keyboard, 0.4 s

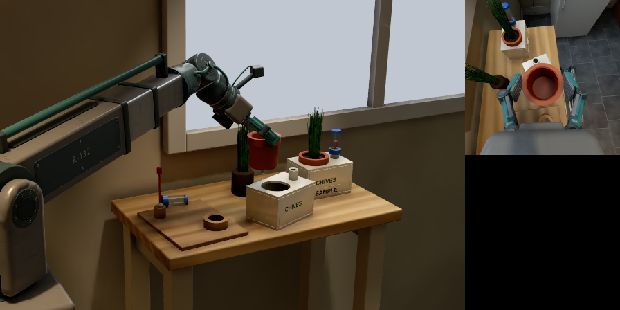R 83 513 1656, 67 67 31, 42 0 -91, 74. Camera 723, 1 32 95, 100 -2 0

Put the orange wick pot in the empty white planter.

> d16 f7 w7 x3
